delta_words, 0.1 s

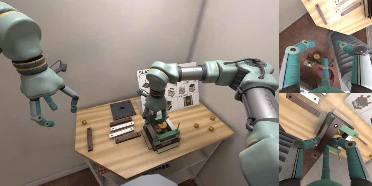R 70 451 381, 0 100 -1, 94 0 35, 25, tips 0 -23 147, 16 11 145, -15 11 146. L -256 287 270, 0 100 0, 93 0 36, 63, tips 0 40 147, 35 -20 147, -34 -20 147. Base. Camera 602, 0 61 79, 100 0 0

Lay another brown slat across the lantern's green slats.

R down 5 close 15t500505497i498497499m502496499 L right 0 open 1t500501500i500500500m500500500 B500500500
